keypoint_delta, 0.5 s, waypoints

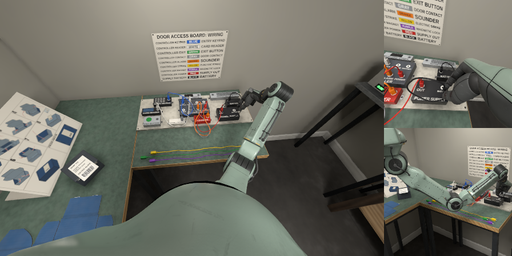R 276 593 599, -37 93 4, 22 4 98, 0, tips 16 44 149, 23 69 151, 8 54 75, -14 51 67. Base. Head 14 53. Camera 1568, 0 80 60, 100 0 0

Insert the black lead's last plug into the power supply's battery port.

R523534533451471514451471514t508524492i502478491m500500500r500500500 B500500500 E499500
